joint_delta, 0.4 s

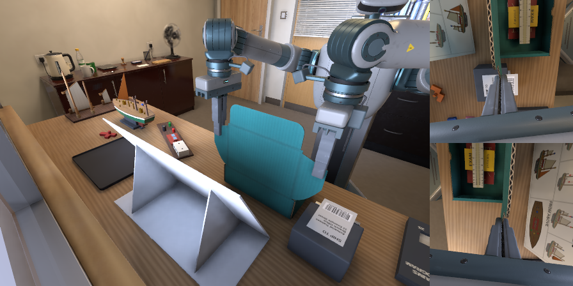R joints 108 21 -98 60 -75 96 -46, 749 -179 184, 1 0 -100, 100 -9 1, 2. L joints 111 14 -106 57 112 -92 -44, 750 118 185, 1 0 -100, -100 -9 -1, 2. Torso joints 518. Base. Camera 1184 205 492, -63 -58 -52, -67 74 -1

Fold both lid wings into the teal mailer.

R519513476562527485885499 L529510458564542532879498 T499 B500500500
